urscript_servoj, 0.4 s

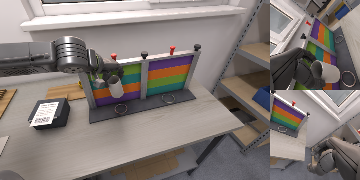R joints 145 67 -109 117 99 -81 41, 444 -258 323, 0 0 -100, 99 15 0, 21, tips 13 22 104, 20 56 105, 6 57 106, -8 34 55, -18 33 50. L joints 135 72 -124 133 66 -58 43, 476 237 197, 24 12 -96, -91 39 -17, 46, tips 12 -8 105, 20 -67 105, 5 -67 105, -9 -35 48, -18 -34 44. Torso joints 570. Base. Head 20 41. Camera 132 28 498, 71 25 -66, 34 -94 0
servoj([2.5300, 1.1747, -1.9104, 2.0426, 1.7206, -1.4078, 0.7141]) # right
rq_move(187) # right
set_thumb([0.013, 0.022, 0.104]) # right
set_index([0.020, 0.056, 0.105]) # right
set_middle([0.006, 0.057, 0.106]) # right
set_ring([-0.008, 0.034, 0.055]) # right
set_little([-0.018, 0.033, 0.050]) # right
servoj([2.3570, 1.2487, -2.1560, 2.3169, 1.1575, -1.0080, 0.7555]) # left
rq_move(108) # left
set_thumb([0.012, -0.008, 0.105]) # left
set_index([0.020, -0.067, 0.105]) # left
set_middle([0.005, -0.067, 0.105]) # left
set_ring([-0.009, -0.035, 0.048]) # left
set_little([-0.018, -0.034, 0.044]) # left
set_torso([0.570])
set_base([0.000, 0.000, 0.0000])
set_head([0.3426, 0.7224])

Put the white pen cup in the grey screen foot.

servoj([2.5296, 1.1762, -1.9110, 2.0457, 1.7192, -1.4068, 0.7157]) # right
rq_move(185) # right
servoj([2.0578, 1.2336, -2.1691, 2.3154, 0.8046, -0.8924, 0.9244]) # left
rq_move(155) # left
set_thumb([0.013, -0.016, 0.105]) # left
set_index([0.020, -0.063, 0.104]) # left
set_middle([0.005, -0.065, 0.105]) # left
set_torso([0.571])
